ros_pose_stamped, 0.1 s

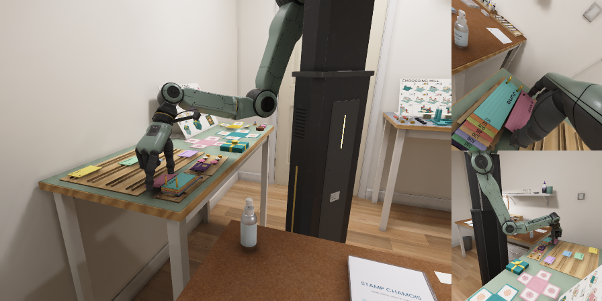R 24 545 33, 1 -1 -100, -66 75 -1, 66, tips 20 -2 149, 20 113 150, 8 53 76, -13 51 67. Base. Camera -705 721 342, 84 -46 -30, -49 -87 -1
pose: {position: {x: 0.0241, y: 0.5454, z: 0.0333}, orientation: {x: -0.351, y: 0.936, z: -0.005, w: 0.002}}
gripper: {position: 0.0660}
thumb: {thumb_x: 0.0198, thumb_y: -0.0020, thumb_z: 0.1491}
index: {index_x: 0.0199, index_y: 0.1128, index_z: 0.1505}
middle: {middle_x: 0.0082, middle_y: 0.0534, middle_z: 0.0760}
ring: {ring_x: -0.0134, ring_y: 0.0511, ring_z: 0.0674}
base: {forward: 0.0000, left: 0.0000, turn_left: 0.000}

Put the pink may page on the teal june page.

pose: {position: {x: 0.0324, y: 0.5524, z: 0.0342}, orientation: {x: -0.349, y: 0.937, z: -0.005, w: 0.001}}
gripper: {position: 0.0511}
thumb: {thumb_x: 0.0198, thumb_y: 0.0047, thumb_z: 0.1500}
index: {index_x: 0.0193, index_y: 0.1070, index_z: 0.1511}
middle: {middle_x: 0.0082, middle_y: 0.0534, middle_z: 0.0759}
ring: {ring_x: -0.0134, ring_y: 0.0507, ring_z: 0.0680}
